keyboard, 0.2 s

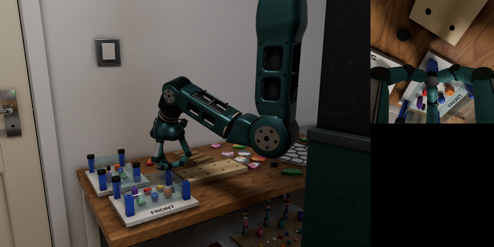R -57 313 799, -1 100 -2, 49 -2 -87, 18, tips 0 -18 135, 15 8 135, -15 9 135. Base. Camera 381, -1 22 98, 100 3 0

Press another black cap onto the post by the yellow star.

> f2 x15
